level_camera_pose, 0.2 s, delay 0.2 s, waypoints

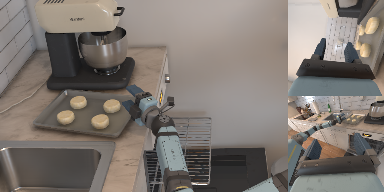R 512 616 1566, -89 7 -44, -44 3 90, 94. L -126 798 1352, -59 -26 76, -32 94 7, 54. Camera 1838, -5 51 86, 100 10 0
R628654642411507456456503590094 L469699588441474576468594507054

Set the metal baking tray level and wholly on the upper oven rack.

L467703594426498568492600495051
